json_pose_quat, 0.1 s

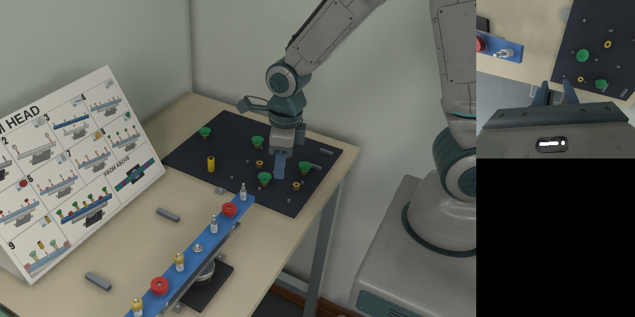R 408 33 120, 0 0 -100, 36 -93 0, 30. Base. Camera 97 761 738, 40 -69 -60, -86 -51 2
{"arm": {"position": [0.408, 0.033, 0.120], "rotation": [0.002, -0.983, -0.181, 0.001], "gripper": 0.030}, "base": [0.000, 0.000, 0.000]}

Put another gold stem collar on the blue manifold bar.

{"arm": {"position": [0.402, -0.021, 0.097], "rotation": [0.001, -0.974, -0.229, 0.005]}}
